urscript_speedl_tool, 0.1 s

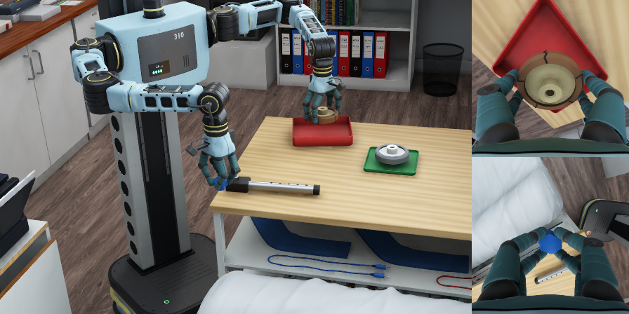R -89 842 1534, 0 100 0, -66 0 75, 9, tips 19 -12 130, 19 13 130, -19 13 130, -19 -13 130. L 226 903 2057, 0 100 0, -77 0 -64, 87, tips 19 51 131, 19 -52 132, -19 -51 132, -19 50 132. Base. Camera 1769, -3 45 89, 100 6 0

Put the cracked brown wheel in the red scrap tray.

speedl(in_tool([0.000, 0.000, 0.000, 0.00, 0.00, 0.00]), a=5) # right
rq_move(255) # right
set_thumb([0.000, 0.000, 0.000]) # right
set_index([0.000, 0.000, 0.000]) # right
set_middle([0.000, 0.000, 0.000]) # right
set_ring([0.000, 0.000, 0.000]) # right
speedl(in_tool([0.003, 0.003, 0.099, 0.00, 0.00, 0.00]), a=5) # left
rq_move(91) # left
set_thumb([0.000, 0.000, 0.000]) # left
set_index([0.000, 0.000, 0.000]) # left
set_middle([0.000, 0.000, 0.000]) # left
set_ring([0.000, 0.000, 0.000]) # left
set_base([0.000, 0.000, 0.00])
